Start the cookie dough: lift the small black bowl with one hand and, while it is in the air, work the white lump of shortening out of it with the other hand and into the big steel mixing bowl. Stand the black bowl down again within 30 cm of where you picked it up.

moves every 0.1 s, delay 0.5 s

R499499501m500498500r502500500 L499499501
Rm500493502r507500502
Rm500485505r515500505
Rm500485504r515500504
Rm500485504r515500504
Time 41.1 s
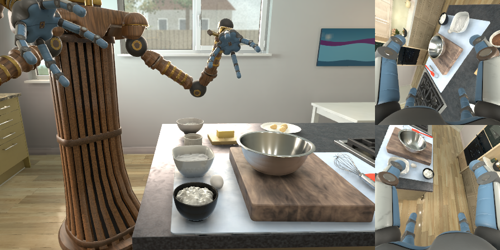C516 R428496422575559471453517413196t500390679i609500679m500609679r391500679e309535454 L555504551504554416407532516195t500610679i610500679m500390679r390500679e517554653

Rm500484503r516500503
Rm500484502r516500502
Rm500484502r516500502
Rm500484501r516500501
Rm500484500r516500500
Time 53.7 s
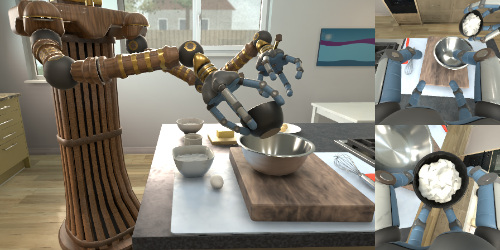C516 R549545422559564451474458413086t500420678i594505680m498526685r477498684e401513459 L592528495509561421431447451109t500565679i564500679m500436679r436500679e523541614

R518504508488488502500e516498511 L497507467490497493500
R515507506487489502500 L498507466490497492500
R513508504487489502500 L498508468491497493500
R510511503488489502500 L497509471493497495500
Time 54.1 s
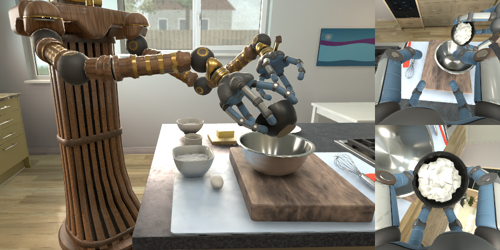C516 R562545427565557450491441420086t500420678i594504680m499526685r477498684e409510464 L593529490513557419430447452109t500565679i564500679m500436679r436500679e522543613

R507510502490489502500 L497509474495498496500
R504510502491491501500 L497510477496499497500e496498487
R502508501492492501500 L498510480
R501506502494494501500 L498510482
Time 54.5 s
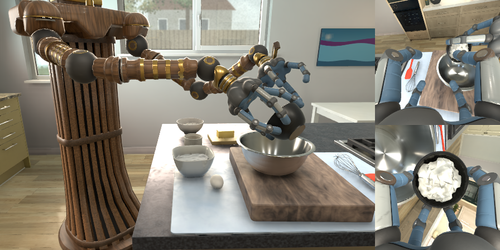C516 R571548430571551452507426433086t500420678i595504680m499526685r477498684e415509468 L593533475521544413426448457109t500565679i564500679m500436679r436500679e517549607

R500503500495496500500 L497509484
R499503500497497500500 L497507488
R498501501499498500500 L497505491
L498503494
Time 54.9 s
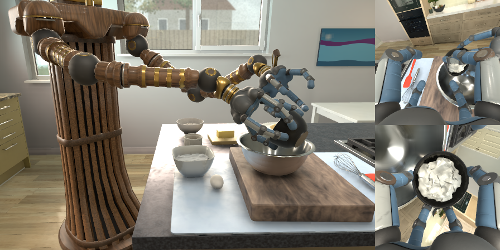C516 R575553431577546455518417447086t500420678i595504680m499526685r477498684e416511470 L594537464525537410425449458109t500565679i564500679m500436679r436500679e513551602

hold
hold
hold
L498499500
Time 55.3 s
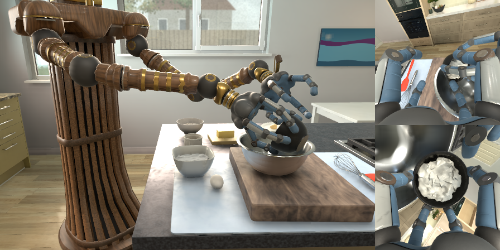C516 R576556431579544457523414454086t500420678i595504680m499526685r477498684e416512470 L594542457525536410425449459109t500565679i564500679m500436679r436500679e512550598

hold
R497497500
hold
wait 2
R497497502 L498499495
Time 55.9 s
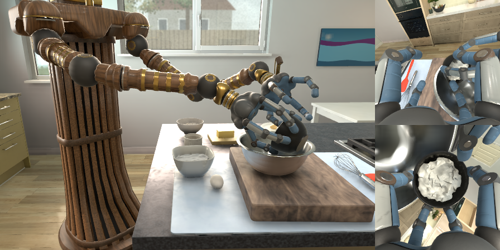C516 R576556431579544457523414454086t500420678i595504680m499526685r477498684e416512470 L594543456525536410425449458109t500565679i564500679m500436679r436500679e512549596

R496497502499500499500 L500500490
R496497502499500498500 L500501487
R497498501499500498500 L502501488499499499500
R497497502498500498500 L503501490
R497497503498500497500 L503501492
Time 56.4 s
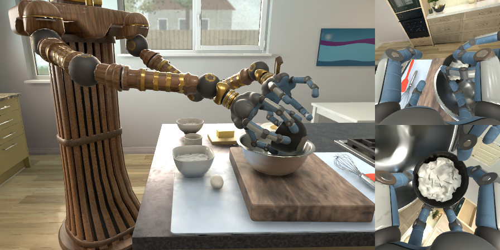C516 R576556431579544457523414454086t500420678i595504680m499526685r477498684e416512470 L594543456525536410425449458109t500565679i564500679m500436679r436500679e512549596

R497497504498499497500 L504501492
R496496505498499497500 L503501491
R496496505498499497500 L502501490
R497497506499498497500 L502501489r499498501
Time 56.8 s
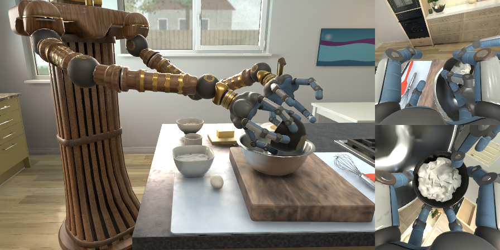C516 R576555431579542456522413456086t500420678i595504680m499526685r477498684e415513469 L595544451525536410425449459109t500565679i564500679m500436679r436500679e512546592

R497496508499498497500t500501501 L501502489r500497501
R497495509499497497500t500501502 L499502490499499499500
R497495509t500504502i490495501r511499495 L498501490r500496502
R495497502499498498500t500510502i489498502r511501496 L497499492
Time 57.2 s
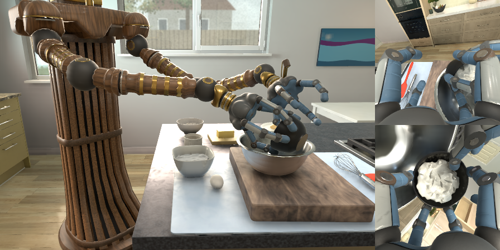C516 R575555431580538454519411459087t500420678i595504681m498526685r477498684e414516469 L597545447525536410425449459109t500565679i564500679m500436679r436502678e513542589

R495498501498499497500t500516501i488500502m501494498r511501496 L494499498r501500500
R496497504497499497500t500520499m501493498 L489499503
R497497504497499497500e502503502 L488498507r499501500
R498496503e504502504 L489496510e501507507
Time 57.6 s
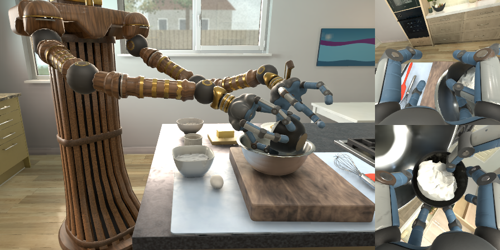C516 R575555432581534452516409462088t500415679i594502681m498523684r477496684e413518469 L599546444525537410425449458109t500565679i564500679m500436679r435499679e513538585

R498496502499500497500t500501499e504506505 L489497511r496502500
R497497502499500497500r510498496 L488497512r495502500
R497497501499500498500t500503500r511498496 L488497511r494501500
Rt500509500r512500495 L489496510r494501500
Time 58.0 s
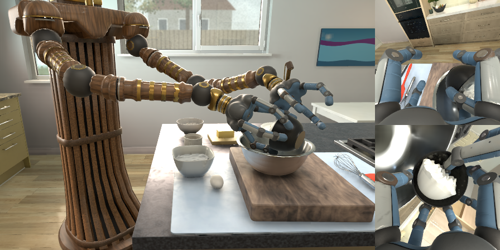C516 R574554433582531452514407465087t500418680i595503681m498524685r477497685e411521468 L597546442526536410425449458109t500565679i564500679m500436679r438498679e512539584

R498497501500500499500t500514501i487500502m501493497 L490496510
R498497501500500498500t500517502m501492497 L490497511
R498495501 L490496511
R498495501500500499500 L491495512r495501501
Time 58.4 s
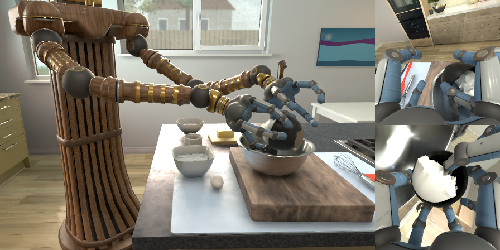C516 R573554434584527452512406468087t500416678i595502681m498522685r478495685e410522468 L593545446526536410425449458109t500565679i564500679m500436679r438499679e511545590

R498493501t500504500 L493492513r495502501
R498493502t500506499 L495490514
R498493501t500508498 L498490514r496502501
R498494501t500512499 L502489513r499501500
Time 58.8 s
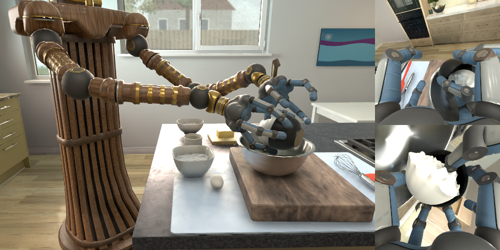C516 R573553434584525452511405469086t500417679i595502681m499523685r478496685e409523468 L589544451526536410425449458109t500565679i564500679m500436679r436499678e510550594

R498494500t500514500 L504487512r501501500e508493505
R498494501t500516501 L503488511r502501500
L501492507r503500500
R498498500 Lr503499499
